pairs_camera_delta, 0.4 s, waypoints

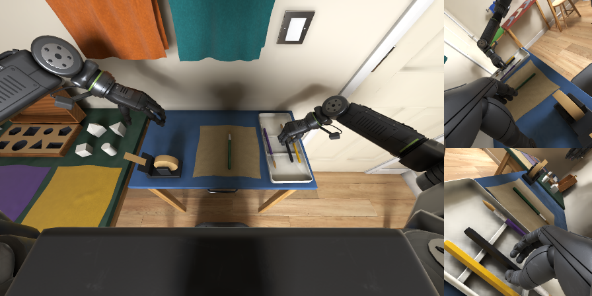R 271 -24 618, 0 52 85, -100 1 -1, 18, tips 12 24 105, 20 55 105, 5 55 105, -8 34 55, -18 33 50. L -229 -76 442, 0 53 85, -100 0 0, 81, tips 13 10 103, 18 -89 104, 3 -90 105, -11 -90 102, -24 -88 86. Base. Head 0 58. Camera 1337, 0 -53 -85

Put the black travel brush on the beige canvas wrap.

R: position x=-1 y=+2 z=+3 grip=-1 thumb thumb_x=+0 thumb_y=+2 thumb_z=+0 index index_x=+0 index_y=-2 index_z=+0 middle middle_x=+0 middle_y=-2 middle_z=+0 ring ring_x=+0 ring_y=+0 ring_z=+0 little little_x=+0 little_y=-1 little_z=+0 | L: position x=+0 y=+0 z=+0 | base forward=+0 left=+0 turn_left=+0.0
